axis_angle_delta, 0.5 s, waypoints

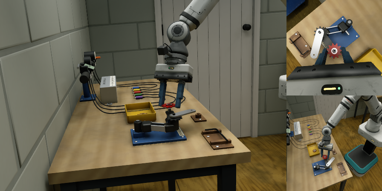R 697 -2 86, 34 27 -90, 64 -77 0, 44. Camera 1099 828 352, -35 -91 -25, -93 37 -7

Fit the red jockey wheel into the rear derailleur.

position: 0.0 -0.1 -0.4; gripper: 3.4
